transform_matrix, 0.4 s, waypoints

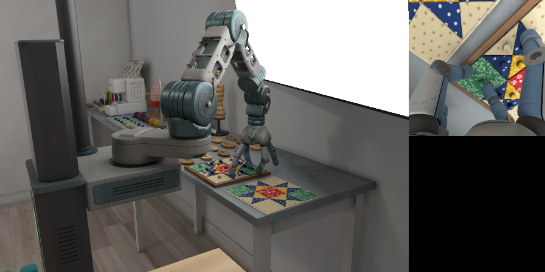R 506 48 32, -1 4 -100, -1 100 4, 28, tips 0 -22 157, 97 0 155, 0 25 157, -98 0 156. Base. Camera -245 -963 465, 46 85 -24, 87 -48 -3
matrix: -1.000 -0.010 -0.009 0.506 -0.010 0.999 0.037 0.048 0.008 0.038 -0.999 0.032; gripper: 0.028; thumb: 0.000 -0.022 0.157; index: 0.097 0.000 0.155; middle: 0.000 0.025 0.157; ring: -0.098 0.000 0.156
base: 0.000 0.000 0.000

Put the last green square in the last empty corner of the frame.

matrix: -1.000 -0.010 -0.009 0.506 -0.010 0.999 0.038 0.048 0.008 0.038 -0.999 0.032; gripper: 0.036; thumb: 0.000 -0.026 0.157; index: 0.100 0.000 0.154; middle: 0.000 0.029 0.157; ring: -0.101 0.000 0.154
